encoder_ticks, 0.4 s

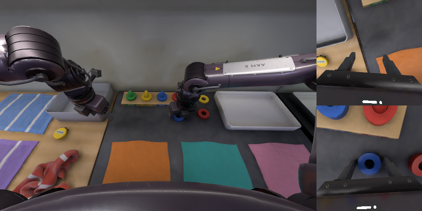R joints 108 32 -115 113 -66 -1 157, 457 -104 15, 17 4 -99, 21 -98 0, 75. L joints 138 59 -123 132 -78 20 139, 383 226 131, 9 -3 -100, -34 -94 0, 73. Torso joints 639. Base. Head 0 52. Camera 130 1 522, 61 0 -79, 0 -100 0
3274,2417,734,3335,1298,2032,3833,75,3623,2715,644,3548,1162,2270,3632,73,639,0,0,2048,2049,2641

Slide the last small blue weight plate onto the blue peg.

3274,2417,734,3337,1298,2029,3835,51,3623,2715,644,3548,1162,2270,3632,73,639,0,0,2048,2047,2640
